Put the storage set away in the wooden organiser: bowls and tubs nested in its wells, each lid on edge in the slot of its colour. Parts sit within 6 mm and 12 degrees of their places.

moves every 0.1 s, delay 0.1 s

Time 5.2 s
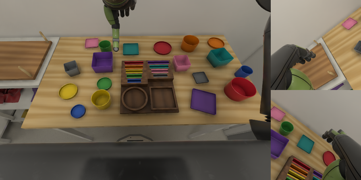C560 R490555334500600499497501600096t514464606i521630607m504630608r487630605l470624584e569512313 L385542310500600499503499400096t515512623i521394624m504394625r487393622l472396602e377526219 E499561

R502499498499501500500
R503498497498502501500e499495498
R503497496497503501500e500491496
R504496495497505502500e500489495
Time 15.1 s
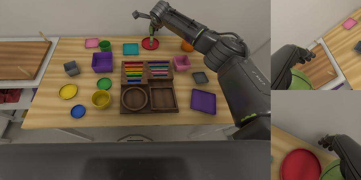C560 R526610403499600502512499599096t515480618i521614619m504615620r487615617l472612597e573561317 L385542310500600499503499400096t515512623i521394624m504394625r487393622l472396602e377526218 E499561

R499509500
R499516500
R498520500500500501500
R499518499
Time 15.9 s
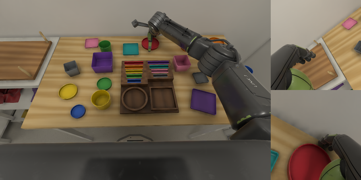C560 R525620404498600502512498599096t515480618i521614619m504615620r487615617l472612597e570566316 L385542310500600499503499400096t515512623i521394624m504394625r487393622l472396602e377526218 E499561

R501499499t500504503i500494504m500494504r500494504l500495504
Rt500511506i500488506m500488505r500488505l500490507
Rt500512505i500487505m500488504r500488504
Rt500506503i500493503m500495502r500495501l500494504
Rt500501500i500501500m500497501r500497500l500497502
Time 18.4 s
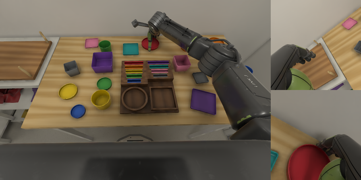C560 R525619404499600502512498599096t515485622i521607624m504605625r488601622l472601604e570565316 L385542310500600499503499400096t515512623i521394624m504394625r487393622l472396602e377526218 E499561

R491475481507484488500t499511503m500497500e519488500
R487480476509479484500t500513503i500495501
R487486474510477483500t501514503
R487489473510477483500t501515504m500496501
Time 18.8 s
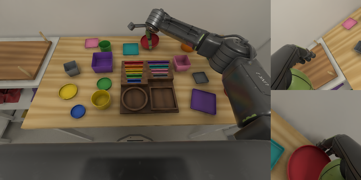C560 R522610397513598514489488599096t515485622i521606624m504605625r488601622l472601604e578561316 L385541310500600499503499400096t515512623i521394624m504394625r487393622l472396602e377526218 E499561

R487490474511477482500t501516504i499494502
R487491474510477482500
R488490473510477482500
R489489473510477483500t500517504m500495501e511489498
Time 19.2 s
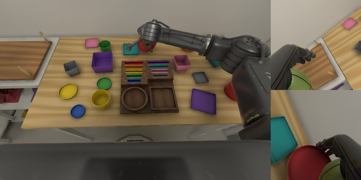C560 R517605387529588537452480586096t515486622i521606624m504605625r487601622l472601604e585559315 L385542310500600499503499400096t515512623i521394624m504394625r487393622l472396602e377526218 E499561

R489490473510477483500i500493502e511488498
R489490474510477483500t500517504e508486499
R489491474510477482500m500494500
R490490474511477482500
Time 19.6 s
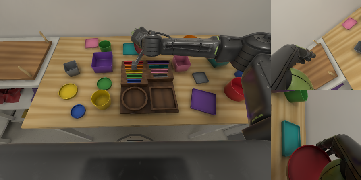C560 R512601377533572561422484560096t515486622i521606624m504605625r487601622l472601604e589554314 L385542310500600499503499400096t515512623i521394624m504394625r487393622l472396602e377526218 E499561

R490491473510477482500
R490490474510477483500
R491490475510477483500
R491490475511476482500e505478498
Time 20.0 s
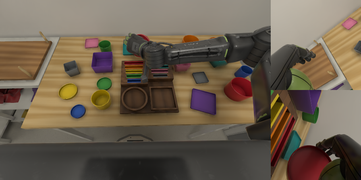C560 R507596367524552582404500528096t515486622i521605624m504605625r487601622l472601604e593549313 L385542310500600499503499400096t515512623i521394624m504394625r487393622l472396602e377526218 E499561

R491491476510477482500
R492494478510479484500
R493499483509481486500
R496505492506486490500
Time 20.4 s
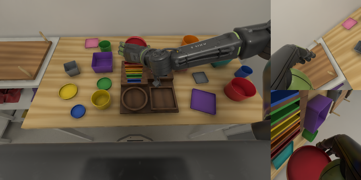C560 R502592357504533594403524496096t515486622i521605624m504605625r487601622l472601604e595541313 L385542310500600499503499400096t515512623i521394624m504394625r487393622l472396602e377526219 E499561

R498510500503493494500
R500509502
R500503501500499500500
hold
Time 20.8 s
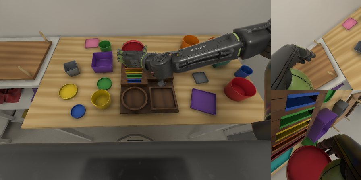C560 R500595356495527596407535485096t515486622i521605624m504605625r487601622l472601604e594540313 L385542310500600499503499400096t515512623i521394624m504394625r487393622l472396602e377526219 E499561

hold
hold
hold
R502499500496501500500
R502498500492502499500
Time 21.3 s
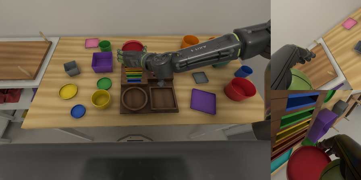C560 R500595356494527596407534485096t515486622i521605624m504605625r487601622l472601604e595540313 L385542310500600499503499400096t515512623i521394624m504394625r487393622l472396602e377526219 E499561

R502497500491502499500
R502497499492502500500
R502498499495502500500
hold
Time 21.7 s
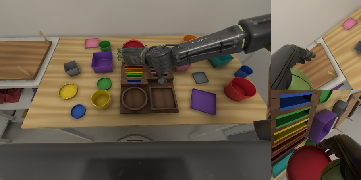C560 R501595356497538592407533483096t515486622i521605624m504605625r487601622l472601604e594535312 L385542310500600499503499400096t515512623i521394624m504394625r487393622l472396602e377526219 E499561

hold
R501500499
R500501498
R500503498
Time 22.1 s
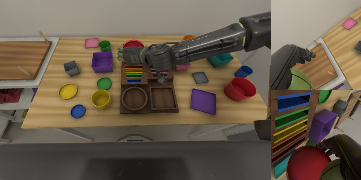C560 R501596356498540592407533484096t515486622i521605624m504605625r487601622l472601604e593534313 L385542310500600499503499400096t515512623i521394624m504394625r487393622l472396602e377526219 E499561

R501505498500499500500
R501505499
R501504500
R501503501t500519504i498494502m501495501
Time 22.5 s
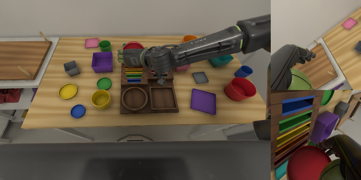C560 R501598356497540592407533483096t515486622i521605624m504605625r487601622l472601604e593536313 L385542310500600499503499400096t515512623i521394624m504394625r487393622l472396602e377526219 E499561

R501502502
R501502503
R501503503
R501503500t500516503i500491502r500497501
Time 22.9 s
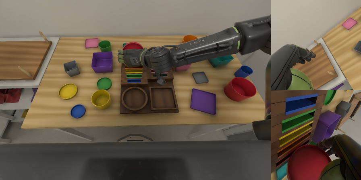C560 R501600357497540592407533483096t515488623i520607624m504606625r487601621l472601604e593537313 L385542310500600499503499400096t515512623i521394624m504394625r487393622l472396602e377526219 E499561

R501503497501500500500
R501504496503500500500e499506501
R502506495505500500500e499510501
R501498499498500500500t504517504r501499500e500498500
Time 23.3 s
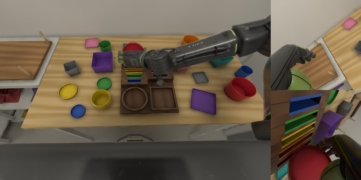C560 R501600357497537593407534484096t512487622i520606623m504606625r487600622l472601604e593539313 L385541310500600499503499400096t515512623i521394624m504394625r487393622l472396602e377526219 E499561

Re499493500
Rt506517504
Rt501517504r500499500
hold
hold
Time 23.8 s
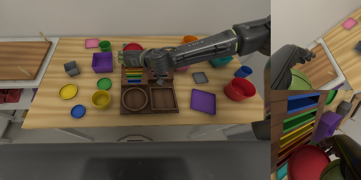C560 R501600357497539592407534483096t515487622i521606623m504605625r487600622l472601604e593538313 L385542310500600499503499400096t515512623i521394624m504394625r487393622l472396602e377526218 E499561

R502496498
R503493497
hold
hold
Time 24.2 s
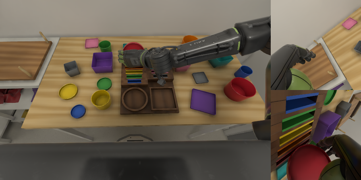C560 R501599357497539592407534483096t516487623i521607623m504606625r487600622l472601604e593537313 L385542310500600499503499400096t515512623i521394624m504394625r487393622l472396602e377526218 E499561

hold
R501498498503500500500
R501498496509498501500
R501499497510498501500
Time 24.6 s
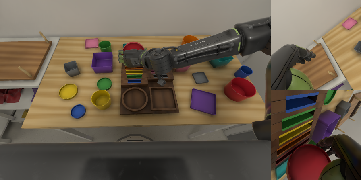C560 R501598356497536593407534484096t516487623i521607623m504606625r487600622l472601604e593538313 L385542310500600499503499400096t515512623i521394624m504394625r487393622l472396602e377526218 E499561

R502500500t499516503i499490503m500494500r500498500
R501501502
R501502503
R500502503
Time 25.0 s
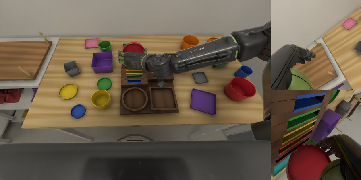C560 R501599357495530595407534485096t516487622i521607623m504605625r487600622l472601604e594543313 L385542310500600499503499400096t515512623i521394624m504394625r487393622l472396602e377526218 E499561

R501502501501500500500
R501503498
R502505496503500500500
R502507496504500500500
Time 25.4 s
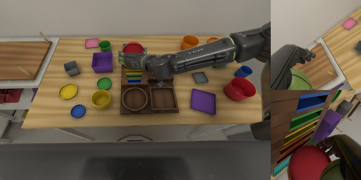C560 R501600357495528596407535485096t513487622i520606624m504605625r487600621l472601604e594544313 L385542310500600499503499400096t515512623i521394624m504394625r487393622l472396602e377526219 E499561

R501498501498500500500
Rt506516504r502498501
hold
hold
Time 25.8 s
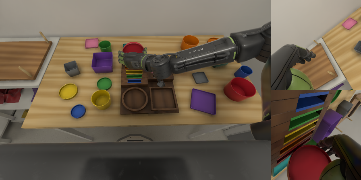C560 R501600358495529596407535485096t515487622i521606624m504605625r487600622l472601604e594543313 L385542310500600499503499400096t515512623i521394624m504394625r487393622l472396602e377526218 E499561

hold
Rt501517504r500499500
R502499499
R503496499
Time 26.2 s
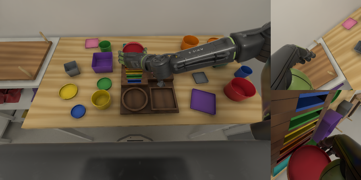C560 R501599358495529596407535485096t515487622i521606624m504605625r487600622l472601604e594543313 L385542310500600499503499400096t515512623i521394624m504394625r487393622l472396602e377526219 E499561

R502495500
R501496500
Rt499516504i500490503
hold
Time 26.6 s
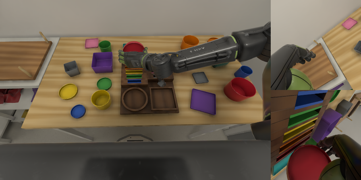C560 R501599358495529596407535485096t516487623i521606624m504605625r487600622l472601604e595543312 L385542310500600499503499400096t515512623i521394624m504394625r487393622l472396602e377526218 E499561

hold
R501499498
R501498495499500501500
R501498494498500501500
